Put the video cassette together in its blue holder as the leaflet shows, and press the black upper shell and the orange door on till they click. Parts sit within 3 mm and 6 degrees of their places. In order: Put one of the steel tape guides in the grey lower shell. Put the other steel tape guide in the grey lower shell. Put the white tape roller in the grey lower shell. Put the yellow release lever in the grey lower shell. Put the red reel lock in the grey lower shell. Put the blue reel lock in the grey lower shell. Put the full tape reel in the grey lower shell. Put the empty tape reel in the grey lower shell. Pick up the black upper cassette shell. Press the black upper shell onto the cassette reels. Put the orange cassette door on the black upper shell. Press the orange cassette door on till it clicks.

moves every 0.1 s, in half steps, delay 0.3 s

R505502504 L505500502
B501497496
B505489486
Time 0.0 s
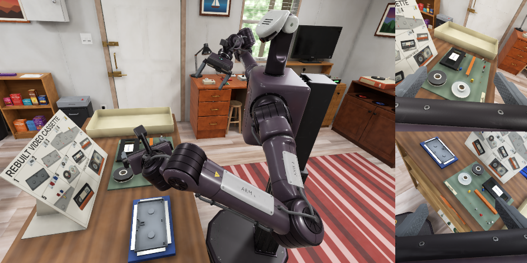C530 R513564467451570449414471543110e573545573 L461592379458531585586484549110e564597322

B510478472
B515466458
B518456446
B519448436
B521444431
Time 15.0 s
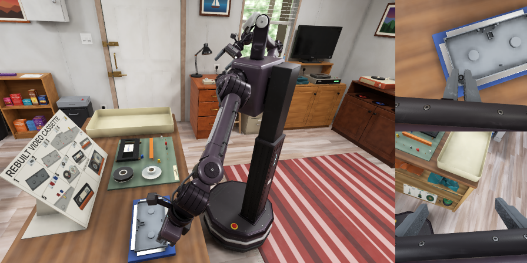C530 R537564573431571482449471581110e644545631 L478646338457590508518500598008e538552407

L508502507
L510502510
L511504508
L507508505
L505508502
L504508503
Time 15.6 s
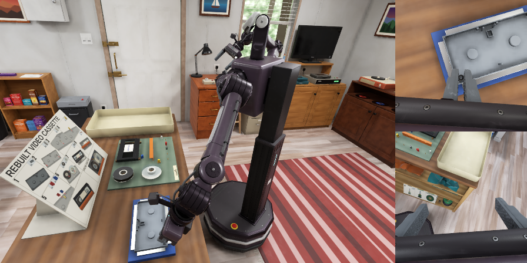C530 R537564573431571482449471581110e644545631 L479646338456590507518500598008e538551407

L504508503
L506508503
L506506503
hold
hold
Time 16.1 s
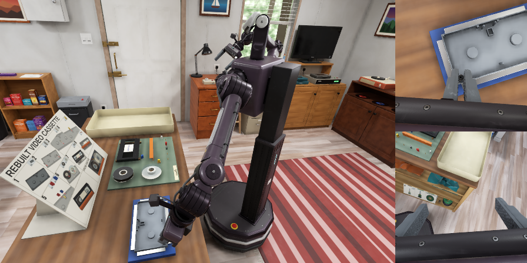C530 R537564573431571482449471581110e644545631 L479648339456590508518500598008e538552407

L504502503
hold
L504506503e483528494
L504512503
L506512503
L506510503500500500510
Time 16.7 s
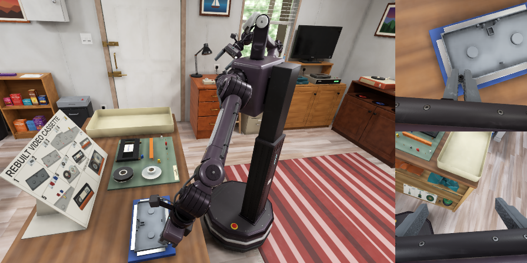C530 R538564573431571482449471581110e644545631 L479649339457590507518500598008e538553407

L505506502500500500509
hold
hold
hold
hold
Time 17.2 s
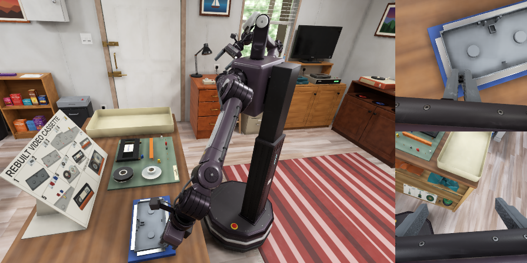C530 R537564573431571482449471581110e644545631 L479651339456590508518500598008e539555406

L505498504
L501482506500498500500
L495468512500492500500
L477464533502484499500
L457466558502476499509e487452514
L447472573500472500500
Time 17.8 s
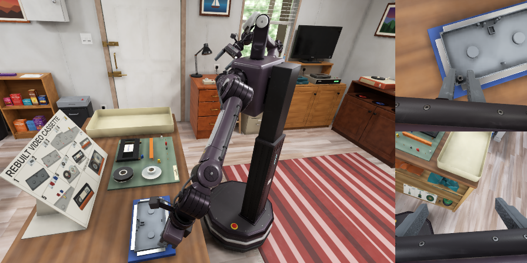C530 R537564572431571482449471581110e644545631 L479649339456590507517500599017e540553406

L444480580500472500500
L446486583502470499500
L448490587502470499500
L452492591499470498500
L456494593499470498500e467496502
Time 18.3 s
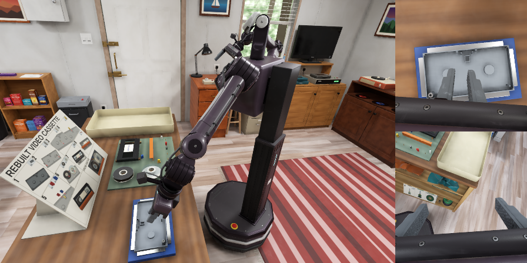C530 R537564573431571482449471581110e644545631 L468641352456590499498500600020e543537411

L463496594502470499500
L467496596503470501500
L475498599502470499500
L481500600502470499500
L486500602500470500500
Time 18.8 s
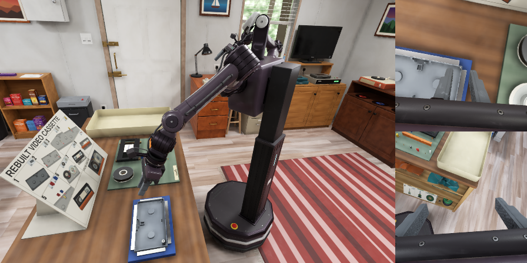C530 R537564573431571482449471581110e644545631 L453639380460591486466500594026e542530415

L491500603500470500500
L499502604502470499500
L507502602501470497500
L514502602501470497500e410544495
L519504604502470499500e405554498
